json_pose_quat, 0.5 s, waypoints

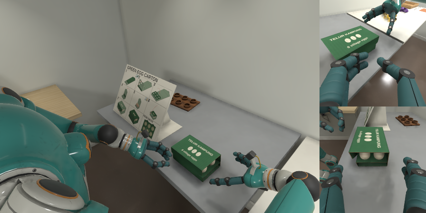R 543 -287 85, 5 86 -51, 100 -3 6, 126, tips 0 -76 146, 12 74 147, -12 74 147. L 411 -112 98, 56 -68 -47, -76 -65 3, 18, tips 0 18 146, 12 -18 146, -12 -17 147. Base. Camera 89 -478 644, 54 65 -54, 74 -67 -6
{"right": {"position": [0.543, -0.287, 0.085], "rotation": [0.329, -0.612, -0.615, -0.372], "gripper": 0.126, "thumb": [0.000, -0.076, 0.146], "index": [0.012, 0.074, 0.147], "middle": [-0.012, 0.074, 0.147]}, "left": {"position": [0.411, -0.112, 0.098], "rotation": [0.229, 0.781, -0.352, 0.463], "gripper": 0.018, "thumb": [0.000, 0.018, 0.146], "index": [0.012, -0.018, 0.146], "middle": [-0.012, -0.017, 0.147]}, "base": [0.000, 0.000, 0.000]}

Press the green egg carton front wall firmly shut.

{"right": {"position": [0.542, -0.246, 0.035], "rotation": [0.338, -0.634, -0.593, -0.365]}, "left": {"position": [0.434, -0.141, 0.071], "thumb": [0.000, 0.018, 0.145], "middle": [-0.012, -0.018, 0.147]}}
